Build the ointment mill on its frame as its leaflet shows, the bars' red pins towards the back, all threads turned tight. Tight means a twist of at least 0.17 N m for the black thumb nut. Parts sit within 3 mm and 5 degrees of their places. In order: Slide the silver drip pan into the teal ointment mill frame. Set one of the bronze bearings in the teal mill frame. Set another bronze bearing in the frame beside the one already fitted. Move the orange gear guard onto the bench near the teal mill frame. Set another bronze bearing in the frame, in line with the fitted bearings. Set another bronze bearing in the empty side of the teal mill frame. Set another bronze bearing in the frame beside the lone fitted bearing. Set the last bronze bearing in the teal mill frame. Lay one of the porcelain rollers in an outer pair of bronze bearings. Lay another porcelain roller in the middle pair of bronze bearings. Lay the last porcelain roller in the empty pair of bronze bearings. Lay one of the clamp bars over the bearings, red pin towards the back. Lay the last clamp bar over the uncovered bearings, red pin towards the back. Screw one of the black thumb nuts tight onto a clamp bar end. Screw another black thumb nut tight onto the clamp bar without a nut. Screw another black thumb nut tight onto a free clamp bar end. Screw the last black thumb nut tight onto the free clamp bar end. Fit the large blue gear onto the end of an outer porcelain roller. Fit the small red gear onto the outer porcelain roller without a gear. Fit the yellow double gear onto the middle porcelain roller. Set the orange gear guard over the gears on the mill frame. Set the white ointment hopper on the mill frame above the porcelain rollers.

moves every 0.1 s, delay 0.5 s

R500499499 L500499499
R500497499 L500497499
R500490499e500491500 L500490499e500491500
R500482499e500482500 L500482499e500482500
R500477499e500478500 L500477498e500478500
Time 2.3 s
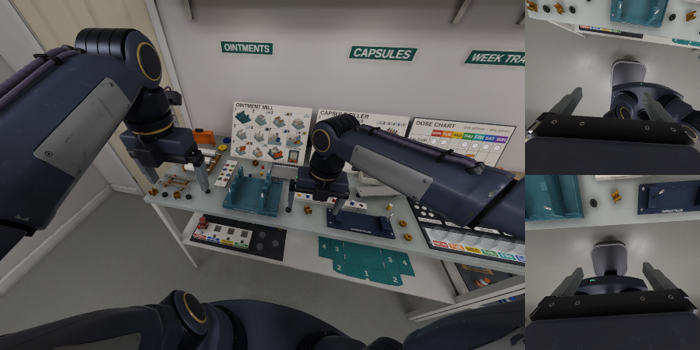C544 R536605324500600500598500482110e576537257 L456574318500600500598500482110e448535243

R500477498e500479500 L500477498e500479500
R500480498e500480500 L500480499e500480500
R500486499e500483500 L500486499e501483499
hold
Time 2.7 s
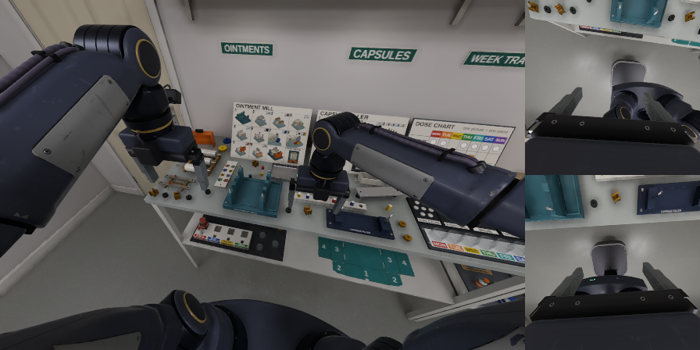C544 R536604324500600500598500482110e576537257 L456573318500600500598500482110e448535243

hold
R500500499
hold
hold
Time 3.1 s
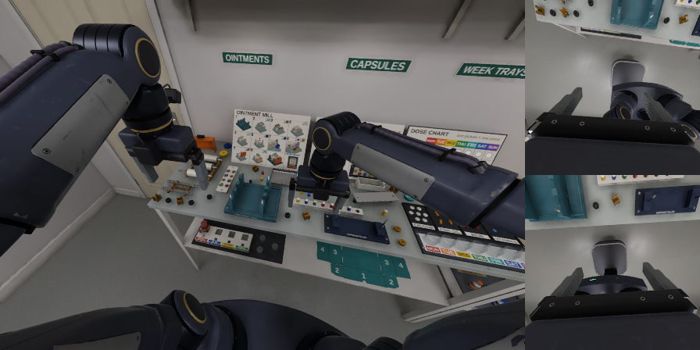C544 R536605324500600500598500482110e576537257 L456573318500600500598500482110e448535243

B502499500
B509495499
B521489498
B532483497
B543478496
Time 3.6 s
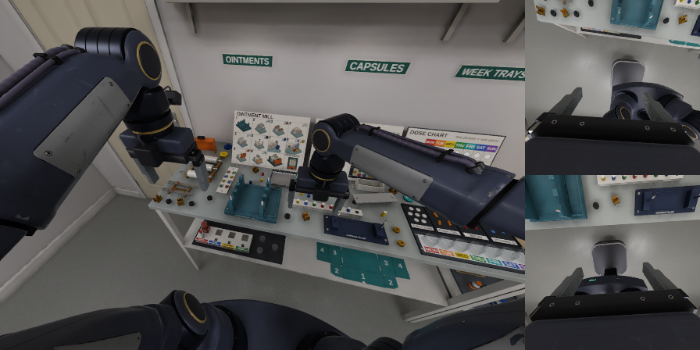C544 R536605324500600500598500482110e576537257 L456573318500600500598500482110e448535243

B548475495
B554472495
B554471495
B552473495
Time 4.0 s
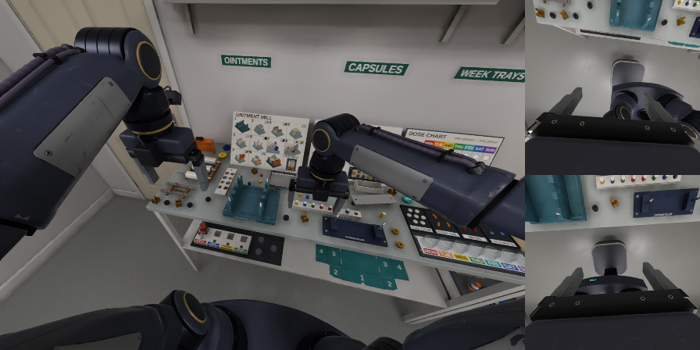C544 R537605325500600500598500482110e577537259 L457573318500600500598500482110e449535244

B545476496
B538480497
B527486498
B516492498
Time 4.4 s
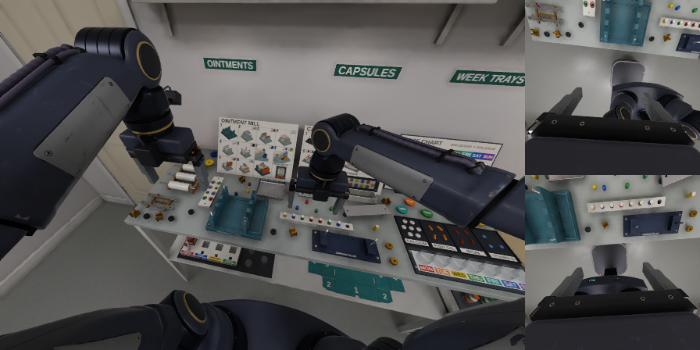C544 R537605324500600500598500482110e579537260 L456573318500600500598500482110e450535246

hold
hold
hold
hold
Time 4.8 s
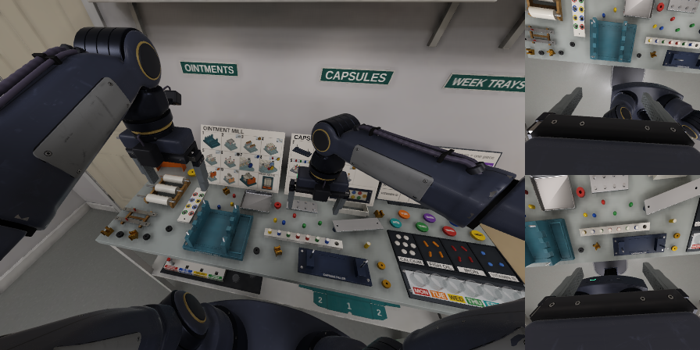C544 R536605324500600500598500482110e576537257 L456573317500600500598500482110e448535242

hold
hold
hold
L497505504500500500460
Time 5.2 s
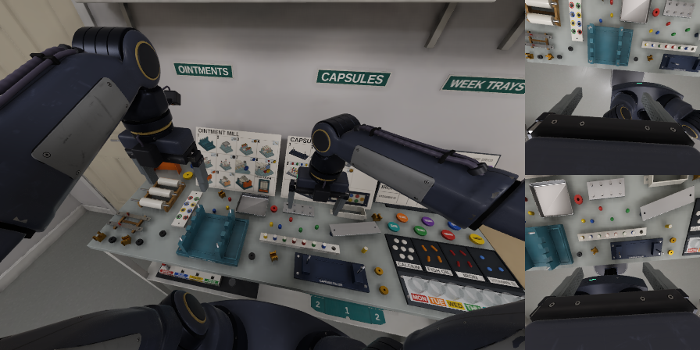C544 R536605324500600500598500482110e576537257 L456573317500600500598500482110e448535242

L494512511500500500460
L489522522500500500460
L486531530
L489538535500500500460
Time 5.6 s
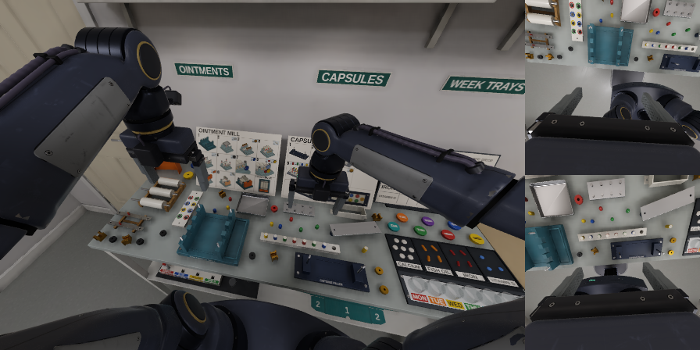C544 R536605324500600500598500482110e576537257 L456573318500600500598500482110e448535243

L495540536501500500460
L504542535501500500460
L511544534501500500460
L516545533501500500466
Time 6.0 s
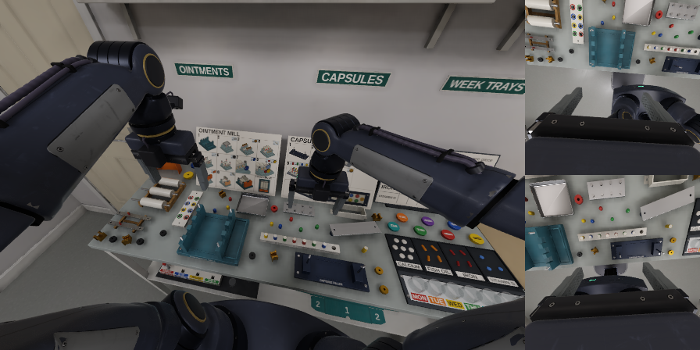C544 R536605324500600500598500482110e576537258 L454579323500600499598500482105e444535247

L518544532
L520545532
L520545532
L519544532e497530550
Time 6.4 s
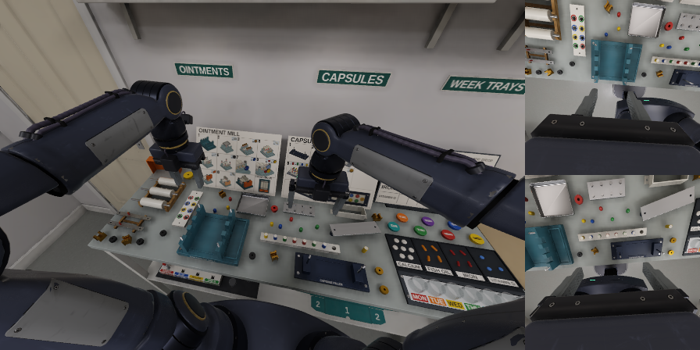C544 R536605324500600500598500482110e576537257 L452599341500600499598500482040e423541271

L519545532e502532548
L519546533e508532546
L519545533e512532543
L519545532e514533539
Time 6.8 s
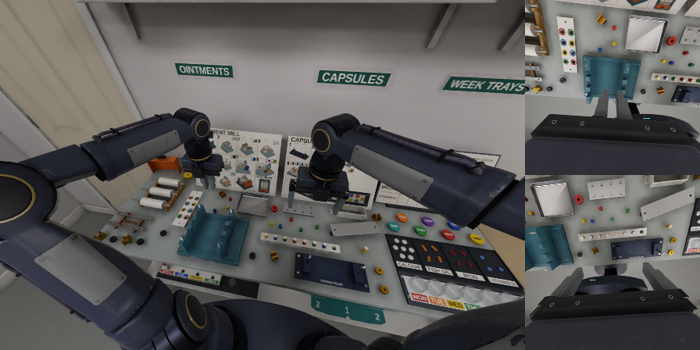C544 R536605324500600500598500482110e576537257 L459617354500600499598500482013e416550289

L517545529e516533534
L512545521501499500500e512529526
L507542512e508524519
L502533504e503518512
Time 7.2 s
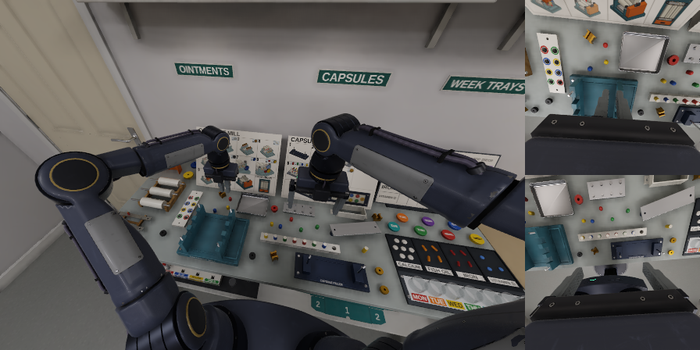C544 R536605324500600500598500482110e576537257 L467637368500600499598500482013e417564310

L501522500
L500510499
hold
hold
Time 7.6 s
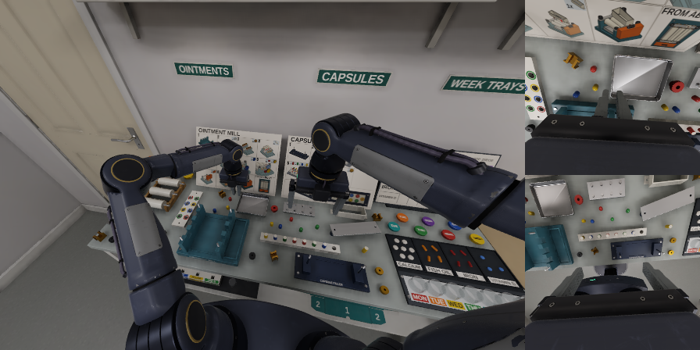C544 R536605324500600500598500482110e576537256 L474660381500600499599500483013e423580327

L500499499
hold
hold
hold
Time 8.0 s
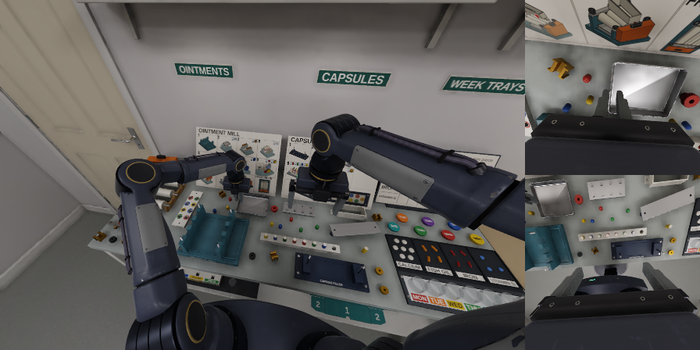C544 R536605324500600500598500482110e576537257 L475669382500600500599500483013e423583329

hold
L500498498
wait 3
L499503500500501500500
L498507501
L498512500
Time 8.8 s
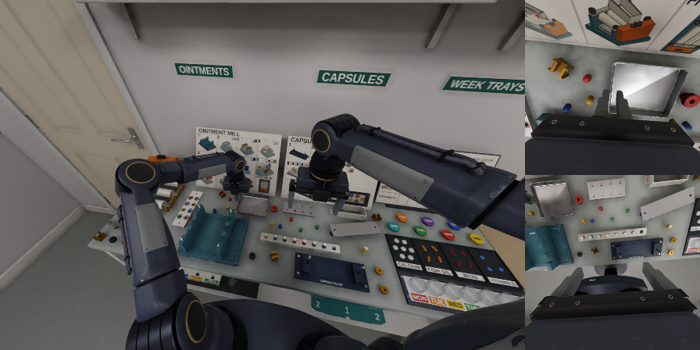C544 R536605324500600500598500482110e576537257 L475669382500600500599500483013e423583329

L499514500
L500512499
L500508499
hold
hold
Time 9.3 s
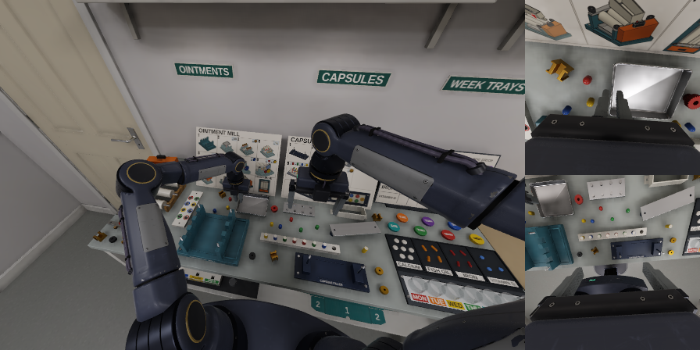C544 R536605324500600500598500482110e576537257 L474671382500600500598500482013e423584329

L501499499500501500487
hold
hold
hold
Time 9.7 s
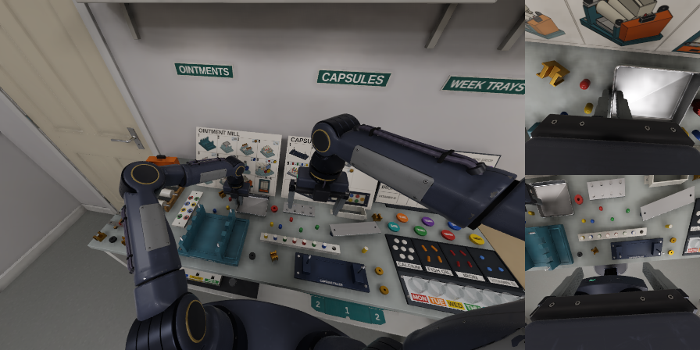C544 R536605324500600500598500482110e576537257 L474676382500600500598500482013e423586330

L500499499
hold
hold
hold
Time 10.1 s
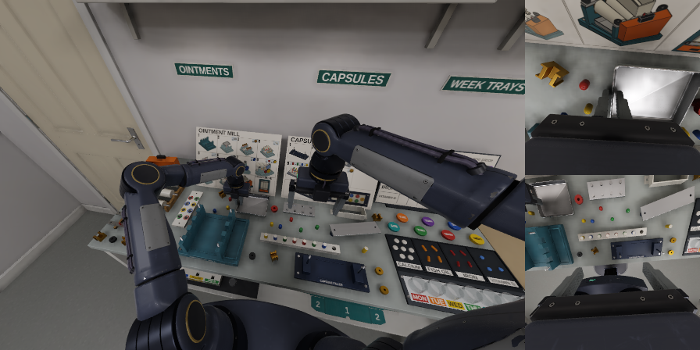C544 R536605324500600500598500482110e576537257 L474676382500600500598500481005e423587331

L500491499
L500480499
L501465499e498486492
L500452498500499500500e498481489
L498446494500496500500e498475485
L496446487500491500500e497471480
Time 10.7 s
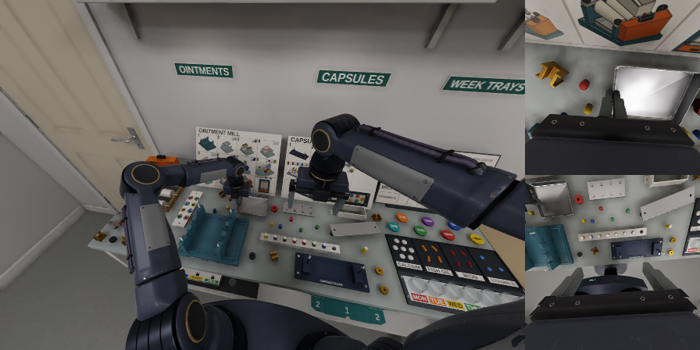C544 R536605324500600500598500482110e576537257 L474676382500600499598500481002e423587331

L490457475500482500500e491469473
L484468463500473499500e487467464
L479479453500465499500e486465456
L477490447499460500500
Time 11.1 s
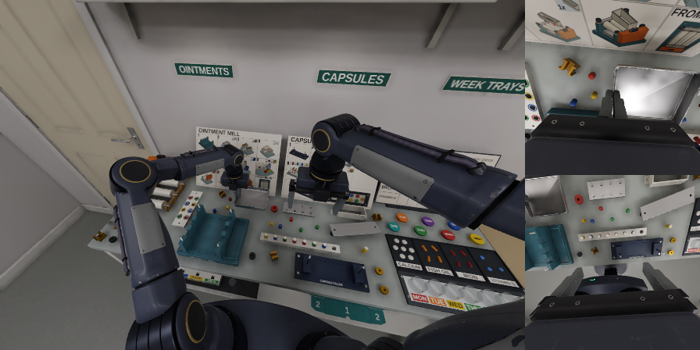C544 R536605324500600500598500482110e576537257 L474659382500600500599500483002e423580327

L477497445499459500500
L477501446500459500500
L476502444500458499500
L475502444499458499500
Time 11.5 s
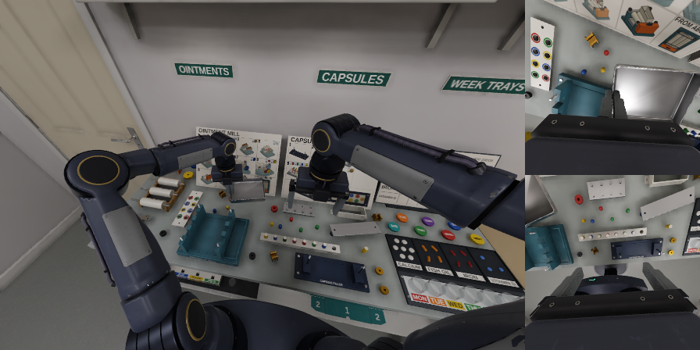C544 R536605324500600500598500482110e576537257 L467641367500600501597500523002e417561309

L477503447499461500500
L480506453500464500500
L487514470500477500500
L494521486500490500500
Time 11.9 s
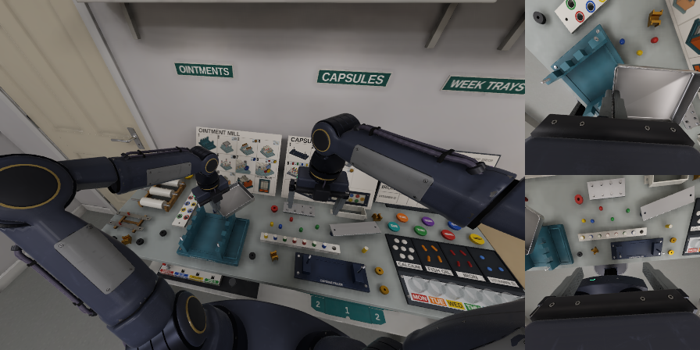C544 R536605324500600500598500482110e576537257 L458641346500600501571500571002e417550291

L498515496
L500505499
hold
hold
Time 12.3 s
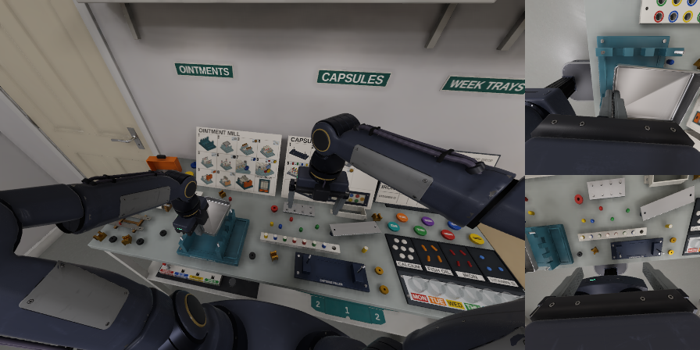C544 R536605324500600500598500482110e576537257 L448644325500600500522500598002e427539267

hold
hold
L500505499
L501513499
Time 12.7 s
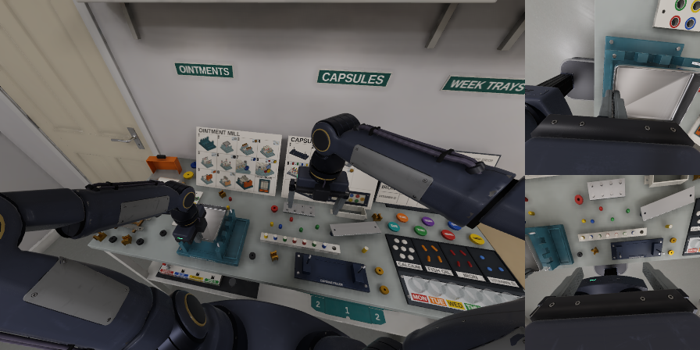C544 R537605324500600500598500482110e576537257 L447649323500600500518500598002e426539268

L500519499
L500522499
L500524499e483513523
L500523499
L500520499
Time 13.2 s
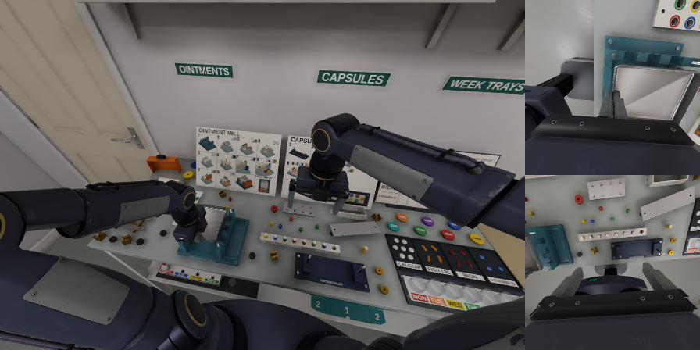C544 R536605324500600500598500482110e576537257 L447651323500600500518500598002e424540271

L501517499
L501513499
L500508499
L500504499
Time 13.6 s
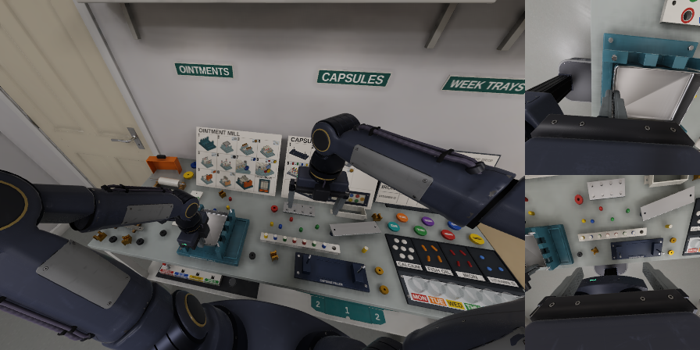C544 R536605324500600500598500482110e576537257 L447660324500600500518500598002e419544278

hold
L501500499
hold
hold
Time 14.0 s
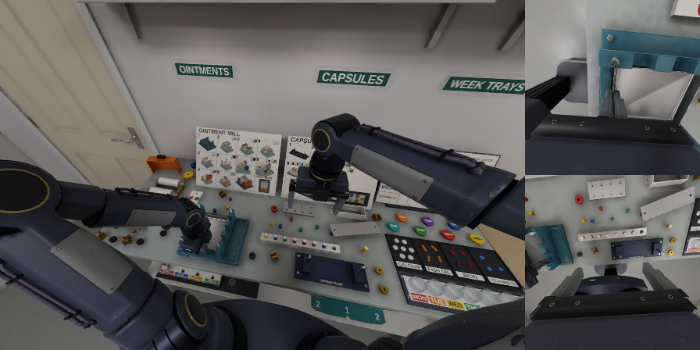C544 R536605324500600500598500482110e576537257 L447669323500600500518500598002e415549286

hold
L500499499500500500510
hold
hold
hold
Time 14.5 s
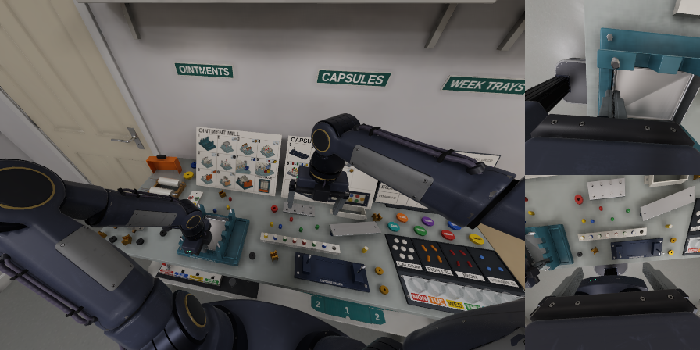C544 R536605324500600500598500482110e576537257 L448670323500600500518500598002e415549287

hold
hold
hold
hold
L501489499
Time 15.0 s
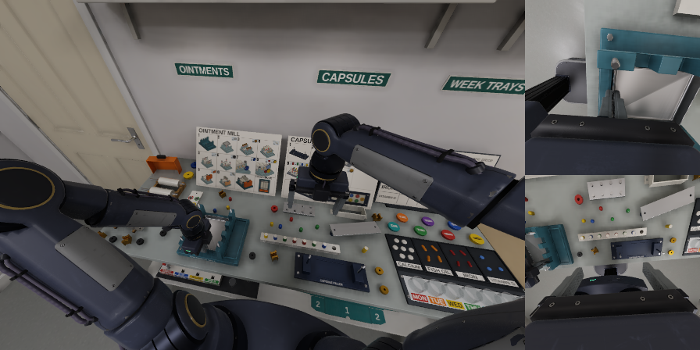C544 R536605324500600500598500482110e576537257 L447669323500600500518500598012e415549287

L501478500500500501520
L501470507500501501500
L501469518500504500500
L502479535500509500500
L503493550500512500500e485521534
L504499558500514500500e483528544
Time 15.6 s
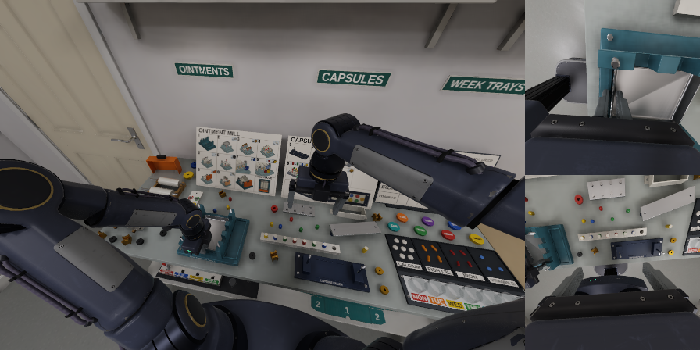C544 R536605324500600500598500482110e576537257 L448668323500600500518500598012e416548285

L503500557500514500500e489528543
L504499556501514500500e495528542
L504500555501514500500e499529540
L504500557501515500500e503531540
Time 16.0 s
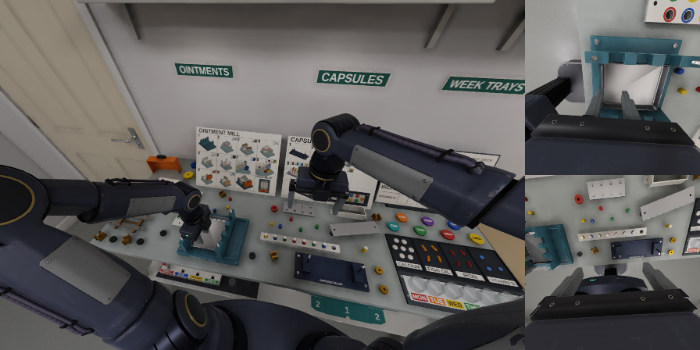C544 R536605324500600500598500482110e576537258 L448656336499600500528500596032e416549287

L503500556501514501500e508532539
L504500556501514501500e512533538
L504502552501513500500
L502513538501509500500
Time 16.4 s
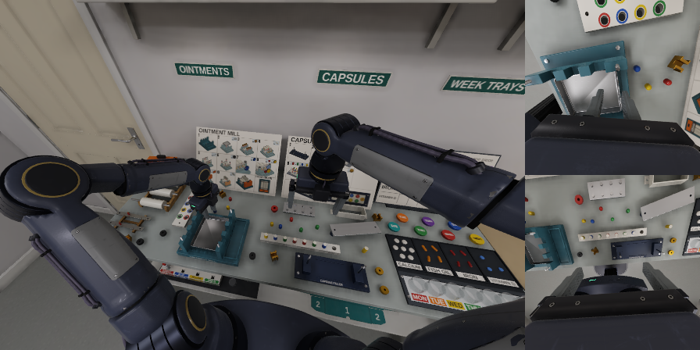C544 R536605324500600500598500482110e576537257 L449656358500600500545500589032e413558301

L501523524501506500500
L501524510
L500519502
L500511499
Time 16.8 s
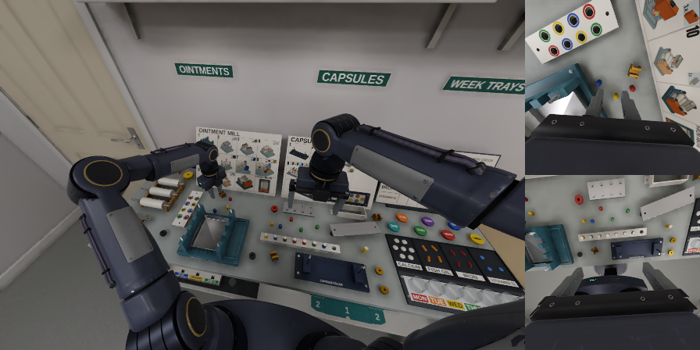C544 R536605324500600500598500482110e576537257 L451657386500600500565500576032e417576321

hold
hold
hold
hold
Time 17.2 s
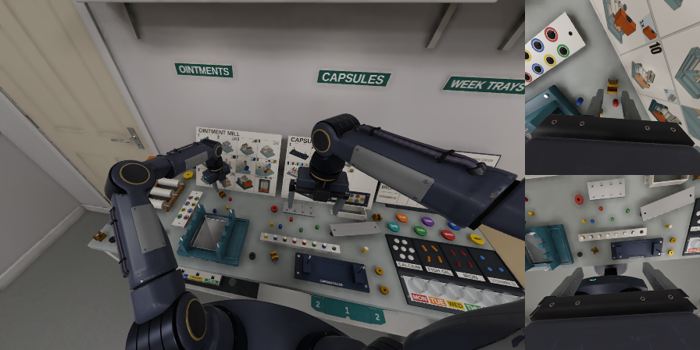C544 R536605324500600500598500482110e576537256 L452665395500600500571500571032e420583327

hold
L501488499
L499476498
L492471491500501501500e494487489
